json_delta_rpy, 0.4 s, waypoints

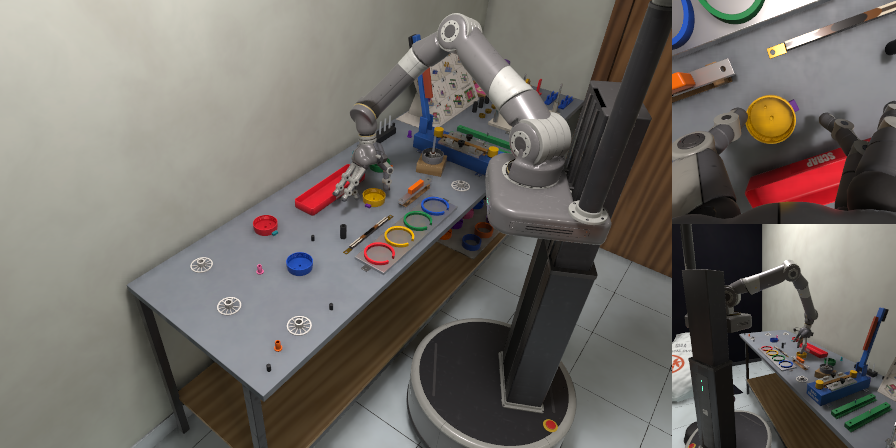R 513 -267 864, -14 20 -97, 78 62 2, 99, tips 0 -63 176, 30 125 157, 0 60 178, -30 125 157. Base. Camera 355 1282 1949, 14 -77 -62, -98 -18 0

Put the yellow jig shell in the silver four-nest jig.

{"arm": {"position": {"x": -4.0, "y": -24.4, "z": -1.7}, "rotation": {"roll": 12.5, "pitch": 10.0, "yaw": 11.7}, "grip": 0.66, "thumb": {"thumb_x": 0.0, "thumb_y": -0.8, "thumb_z": -0.2}, "index": {"index_x": 0.0, "index_y": -0.3, "index_z": -0.6}, "middle": {"middle_x": 0.0, "middle_y": 0.0, "middle_z": -0.1}, "ring": {"ring_x": 0.0, "ring_y": -0.3, "ring_z": -0.6}}}
